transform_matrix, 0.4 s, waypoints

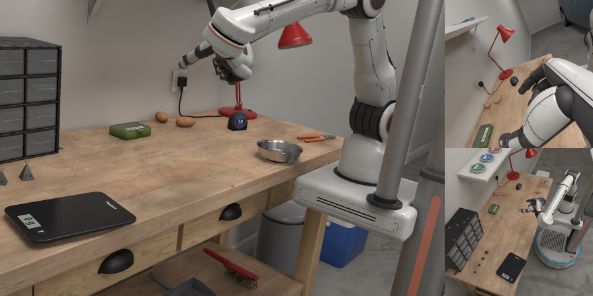R 396 368 310, 85 -21 -48, -22 -97 4, 66, tips 22 6 177, 22 123 178, 9 62 106, -14 57 94, -30 56 85. Camera -405 1377 473, 55 -78 -28, -79 -60 12
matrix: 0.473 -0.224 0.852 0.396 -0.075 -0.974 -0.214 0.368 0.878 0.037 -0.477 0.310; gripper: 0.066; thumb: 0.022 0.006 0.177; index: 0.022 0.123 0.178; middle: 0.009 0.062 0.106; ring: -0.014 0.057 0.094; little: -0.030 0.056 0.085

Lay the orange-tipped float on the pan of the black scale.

matrix: 0.580 -0.071 0.811 0.426 0.189 -0.957 -0.219 0.344 0.792 0.280 -0.542 0.296; gripper: 0.041; thumb: 0.022 0.023 0.177; index: 0.022 0.108 0.178; ring: -0.015 0.057 0.094; little: -0.030 0.055 0.085
